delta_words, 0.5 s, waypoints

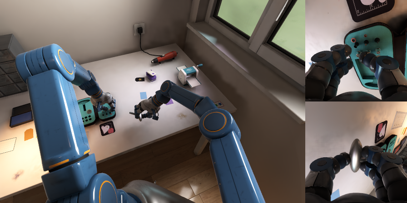R -61 686 477, -65 75 -10, -74 -66 -12, 15, tips 0 -20 115, 16 18 117, -15 17 117. L -245 692 528, 23 97 4, -97 23 -10, 11, tips 0 17 116, 15 -17 117, -15 -17 117. Camera 753, 0 77 64, 100 0 0

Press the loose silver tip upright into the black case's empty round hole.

R left 1 down 2 tipaway 4 ccw 4 tipright 3 close 15t500514492i499487492m501488493 L left 1 up 19 near 1 tipaway 0 open 5t500505501i500499500m500500501
